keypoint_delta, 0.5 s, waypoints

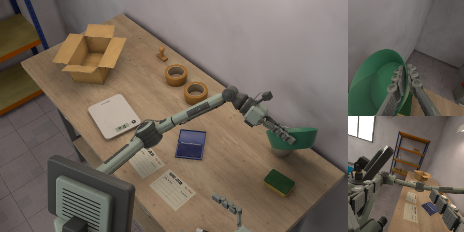R 6 851 421, -72 7 69, 69 -8 72, 116. L 324 971 741, 76 35 -54, -37 -45 -81, 7. Camera 1196, -5 75 66, 100 6 0

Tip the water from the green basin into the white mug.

R500500500 L499500512503490501498486487
